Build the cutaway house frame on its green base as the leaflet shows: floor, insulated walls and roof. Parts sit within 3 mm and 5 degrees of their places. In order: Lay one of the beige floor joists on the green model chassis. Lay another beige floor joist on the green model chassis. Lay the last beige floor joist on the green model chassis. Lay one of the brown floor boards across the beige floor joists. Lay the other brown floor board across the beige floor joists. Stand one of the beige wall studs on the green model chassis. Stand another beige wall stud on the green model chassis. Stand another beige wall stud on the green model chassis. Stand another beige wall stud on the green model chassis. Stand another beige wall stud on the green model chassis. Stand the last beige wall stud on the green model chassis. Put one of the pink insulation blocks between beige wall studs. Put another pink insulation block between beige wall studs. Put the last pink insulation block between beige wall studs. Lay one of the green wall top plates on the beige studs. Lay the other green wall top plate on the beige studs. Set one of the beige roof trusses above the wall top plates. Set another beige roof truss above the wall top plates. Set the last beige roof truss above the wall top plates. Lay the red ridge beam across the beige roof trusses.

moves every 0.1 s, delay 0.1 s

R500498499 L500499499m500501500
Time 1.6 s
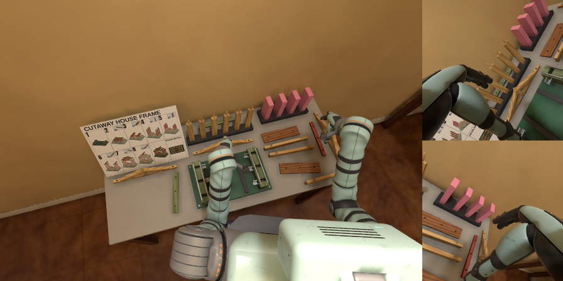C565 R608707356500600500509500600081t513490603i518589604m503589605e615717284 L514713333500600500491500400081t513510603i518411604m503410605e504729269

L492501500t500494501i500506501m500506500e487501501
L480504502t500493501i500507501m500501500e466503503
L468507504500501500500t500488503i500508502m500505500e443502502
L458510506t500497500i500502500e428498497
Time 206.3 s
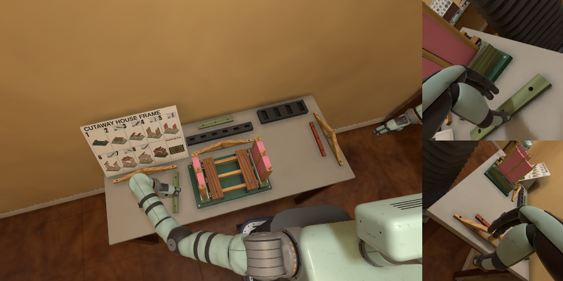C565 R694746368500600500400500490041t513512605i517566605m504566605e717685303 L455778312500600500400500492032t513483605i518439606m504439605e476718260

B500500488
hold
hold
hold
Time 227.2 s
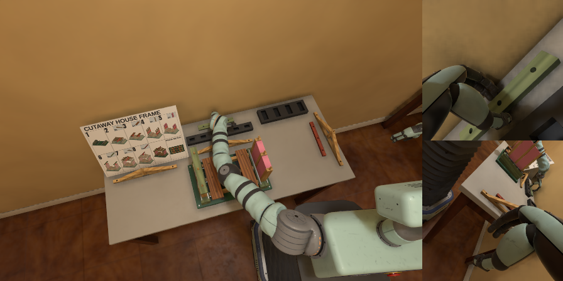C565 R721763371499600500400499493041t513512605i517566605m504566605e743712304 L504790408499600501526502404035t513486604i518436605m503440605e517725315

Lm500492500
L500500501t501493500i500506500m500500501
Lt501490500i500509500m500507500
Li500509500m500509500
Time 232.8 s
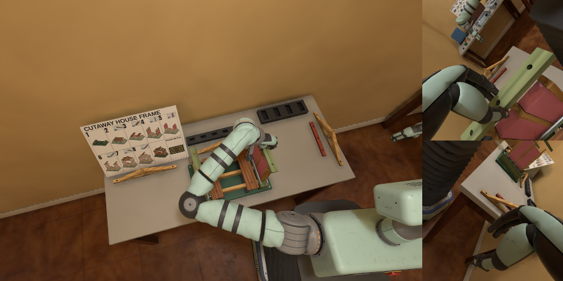C565 R721763371500600500400500493041t513512605i517566605m504566605e743712304 L554722343503600505402504480023t514477605i517442606m503443609e486696282

L500500499
hold
hold
hold
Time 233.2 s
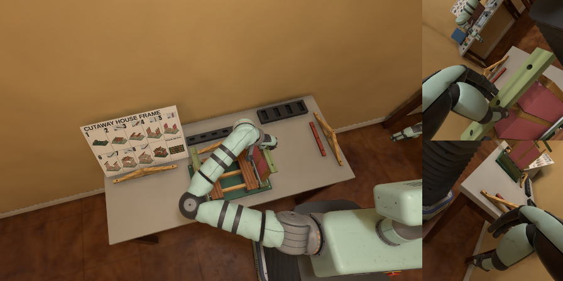C565 R721763371500600500400500493041t513512605i517566605m504566605e743712304 L554723343503600505402504480023t514477605i517442606m503443609e486696282

L499501499
L499503498
L500505498
L500505499
L500505499
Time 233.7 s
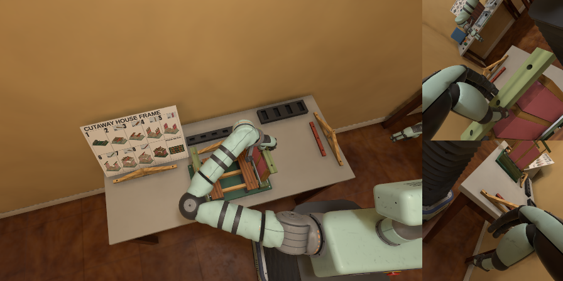C565 R721763371500600500400500493041t513512605i517566605m504566605e743712304 L554725342503600505402504480023t514477605i517442606m503443609e486698282

L500505499
hold
hold
hold
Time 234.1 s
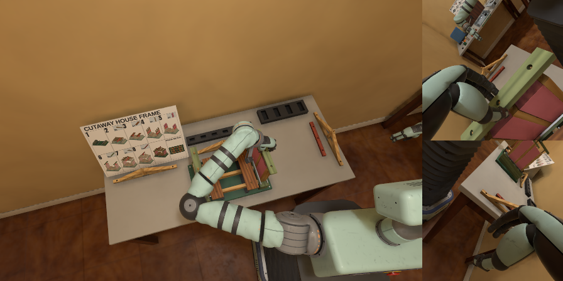C565 R721763371500600500400500493041t513512605i517566605m504566605e743712304 L554727343503600505402504480023t514477605i517442606m503443609e486699282

L499504498
L499510498
L500510499
L500508499
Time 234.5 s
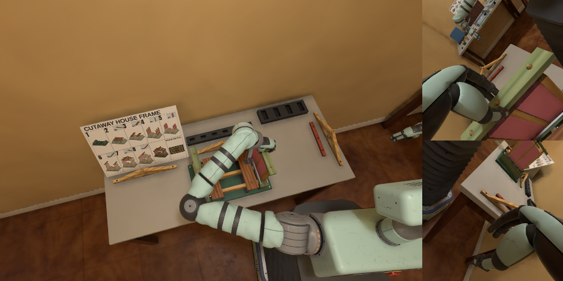C565 R721763371500600500400500493041t513512605i517566605m504566605e743712304 L554730342503600505402504480023t514477605i517442606m503443609e486701281

L500504499
hold
L499499498
hold
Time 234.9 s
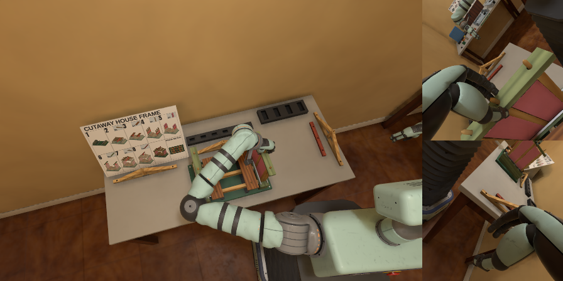C565 R720763371500600500400500493041t513512605i517566605m504566605e743712304 L554732342503600505402504480023t514477605i517442606m503443609e486701281

L500499499t498499499i500509498m500507498
Lt499500500i500503500m500502500
L499500499t500499500i500499500m500499500
L499499499t501498500i500497500m500497500
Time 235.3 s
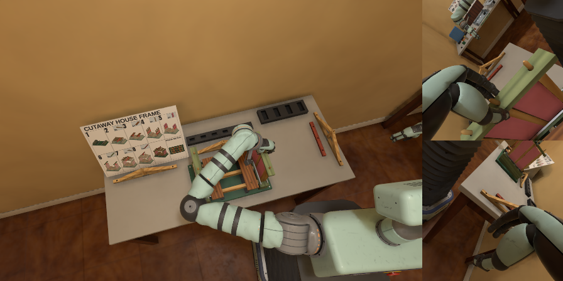C565 R721763371500600500400500493041t513512605i517566605m504566605e743712304 L554732342503600505402504480025t513481606i517444606m503444609e486701281

L500498499t501499500i500496500m500497500
L500498499t500501500i500497500m500497500
L500497499t500504499i500495499m500494498
L499489498t500508499i500492499m501491497
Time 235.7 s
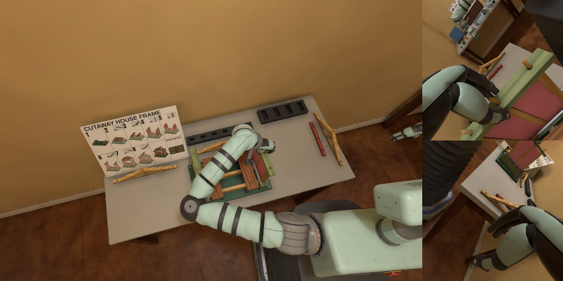C565 R721763371500600500400500493041t513512605i517566605m504566605e743712304 L554732342503600505402504480029t513480606i517439607m503440609e486701281

L499480498
L500472499t499505499i500497499m500496498
L500467499m500500499
L500470499i500501500
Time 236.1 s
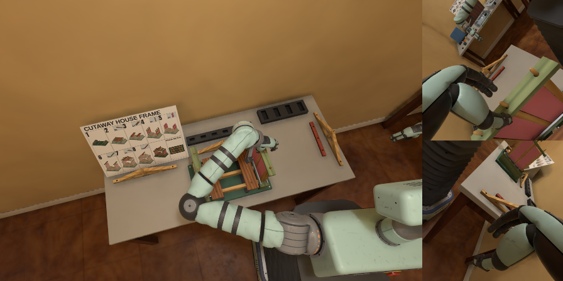C565 R721763371500600500400500493041t513512605i517566605m504566605e743712304 L554723342503600505402504480043t513488605i517433605m503432606e486695282

L500476499
L499486499i500501500
Lm500501500
hold
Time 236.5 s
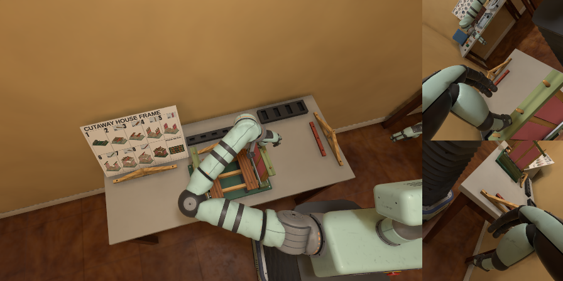C565 R721763371500600500400500493041t513512605i517566605m504566605e743712304 L554714342503600505402504480042t513488604i517434605m503433606e486691283

hold
L500499499 B496500505
B484498517
B469495533
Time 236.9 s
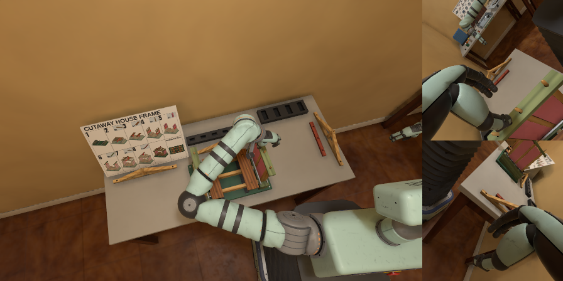C565 R718764372500600499400500490041t513512605i517566605m504566605e742711304 L552715340503600504403504477042t513488604i517434605m503434606e486691277

B458494544
B455494547
B461494542
B473496529
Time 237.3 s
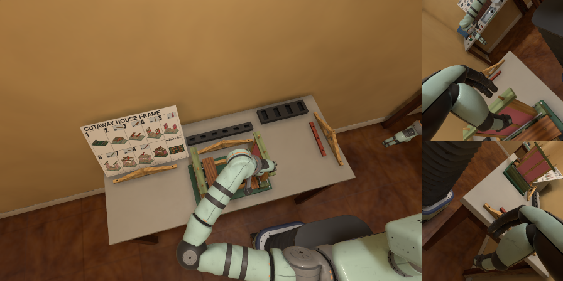C565 R706762363500600501403500477041t513512605i517566605m504566605e739711302 L546714307502600506407504465042t513488604i517434605m503434606e489691241

hold
hold
hold
hold
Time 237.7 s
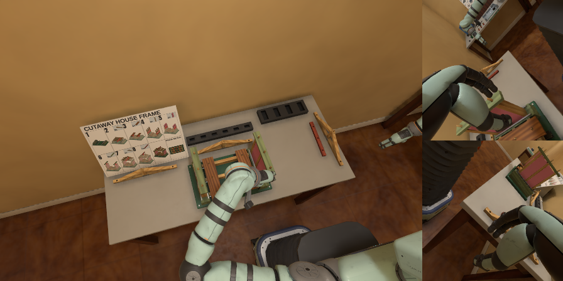C565 R704764365500600499403499475041t513512605i517566605m504566605e738712302 L545715308502600505407504463042t513488604i517434605m503434606e490692236

hold
hold
hold
hold
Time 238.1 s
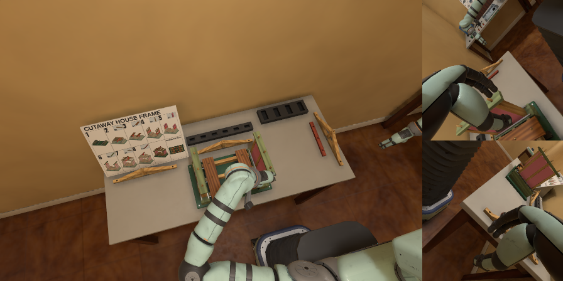C565 R705763363500600500403500475041t513512605i517566605m504566605e739711302 L546714305502600505407504463042t513488604i517434605m503434606e489691236

hold
hold
L496504507500495500500t500497500i500503500m500504499
L492510516500490500500t500495500i500505500m500505499
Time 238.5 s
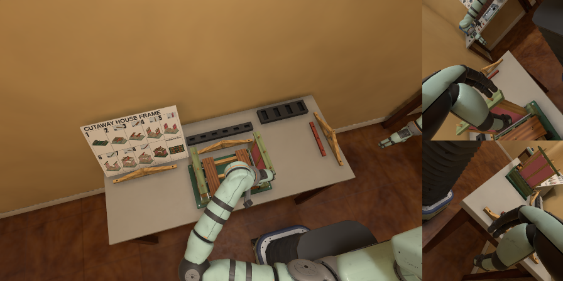C565 R705763364500600500403500475041t513512605i517566605m504566605e739712302 L545716308502600505409504460041t513488604i517434605m503434605e490692236

L489514523500486500500m500504500
L486517529500483500500t500496500i500502500m500501500
L485518531500481500500t501488498i500507499m500504499
L485518531500481500500t500499500i500501500m500501500
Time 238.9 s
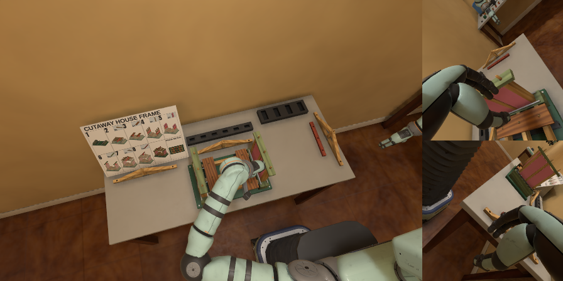C565 R704763364500600500403500475041t513512605i517566605m504566605e739712302 L539723320501600504421504439030t513481604i517440605m503439605e490697241

L486518530500481500500t501492498i500506499m500504499
L486517530500480500500t500505501i500497501m500499501
L486517530500480500500
L486518531500481501500
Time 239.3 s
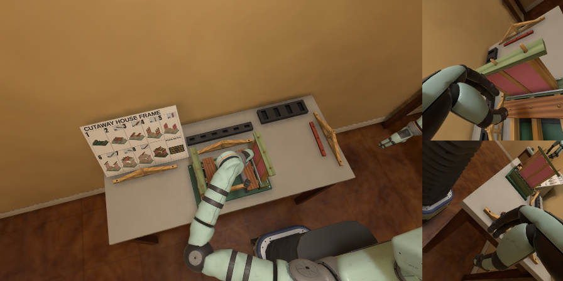C565 R705763364500600500403500475041t513512605i517566605m504566605e739712302 L532732334501600503442503418028t513480604i517440605m503440605e492701247

L486518531500481501500
L486518530500481500500
L486517530501481500500
L486517530501480501500
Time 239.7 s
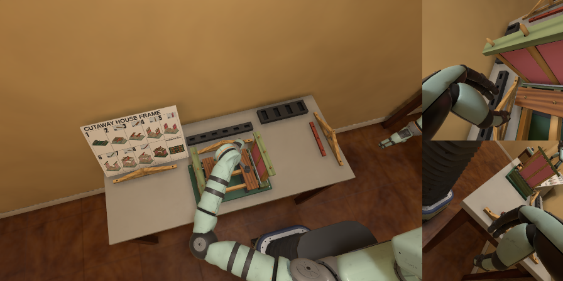C565 R705763364500600500403500475041t513512605i517566605m504566605e739712302 L526740348501600501468502405031t513482604i517439606m503439605e496706256

L486518530500480501500
L486518530500481501500
L486518530500481501500
L486519530501481500500
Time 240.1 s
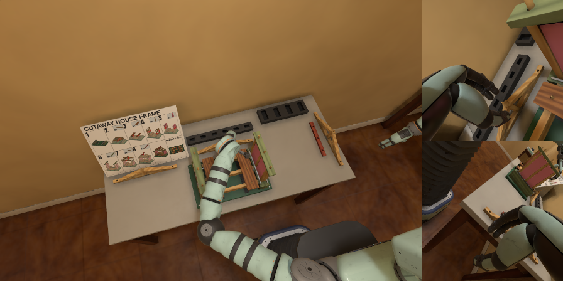C565 R705763364500600500403500475041t513512605i517566605m504566605e739711302 L520748360500600500493500400031t513482604i517439606m503439605e500709264

L486519530501481500500
L487520528500481501500
L492522518500486501500
L497523507501493501500
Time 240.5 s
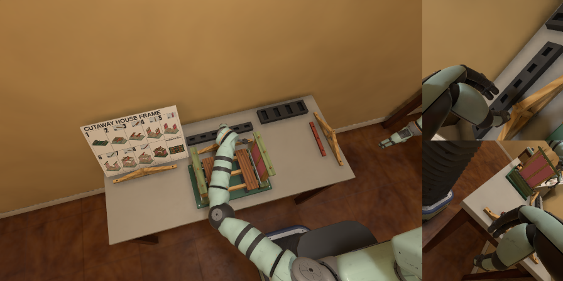C565 R705763364500600500403500475041t513512605i517566605m504566605e739711302 L514757373501600499521499402031t513482604i517439606m503439605e509713275

L499514501501497501500
L499503499
hold
L500499499
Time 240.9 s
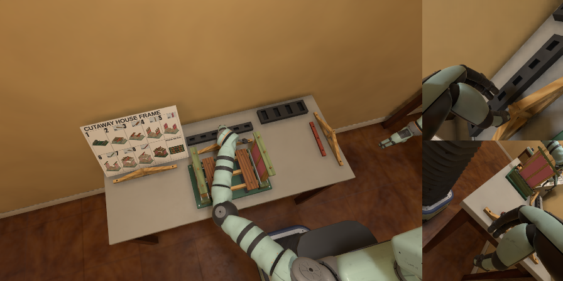C565 R705763364500600500403500475041t513512605i517566605m504566605e739711302 L513763374500600500525500403031t513482604i517439606m503439605e512715277

hold
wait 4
L499498498
hold
L500498498
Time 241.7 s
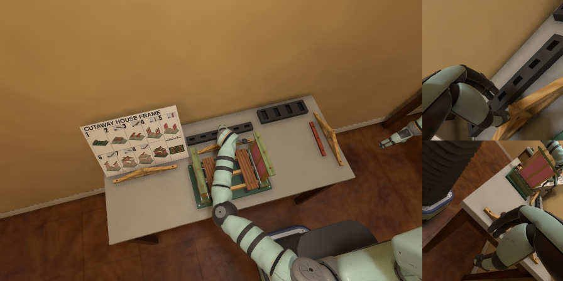C565 R705763364500600500403500475041t513512605i517566605m504566605e739711302 L513763374500600500525500403031t513482604i517439606m503439605e512716277

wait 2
L500512499
L500525499
L501529499
L501528499501500500500
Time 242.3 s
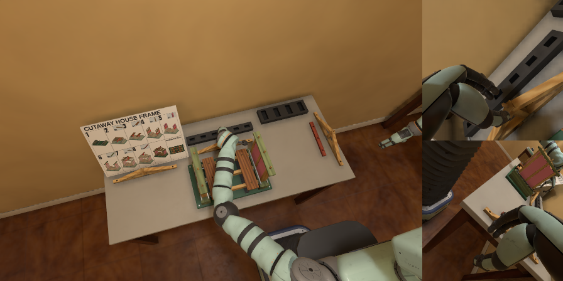C565 R705763364500600500403500475041t513512605i517566605m504566605e739711302 L514768374500600500525500403031t513482604i517439606m503439605e514718277

L501516499
L500504498
hold
hold
